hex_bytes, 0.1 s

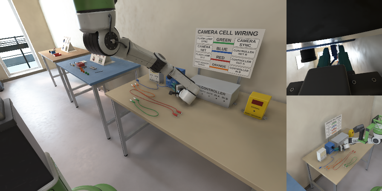R 204 550 1058, -26 6 96, 5 100 -5, 22. Base. Camera 595, -4 51 86, 100 8 0

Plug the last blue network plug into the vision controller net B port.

7FA7F97867E57FF80BB3E800800800
